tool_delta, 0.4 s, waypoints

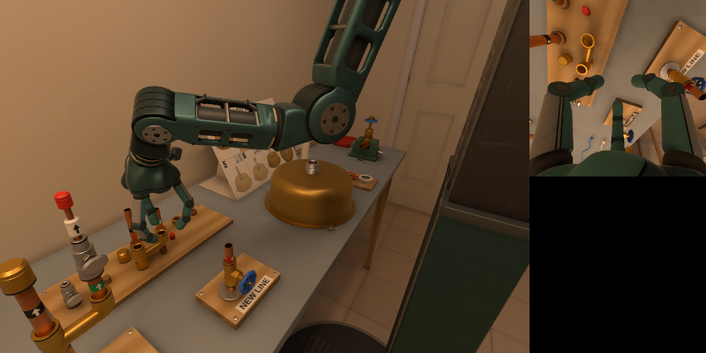R -203 324 429, 1 100 0, 73 0 -68, 47, tips 0 -32 152, 28 16 153, -27 16 153. Base. Camera 467, 0 44 90, 100 -1 0

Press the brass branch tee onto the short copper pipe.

R467428543500499504501t500500500i500500500m500500500
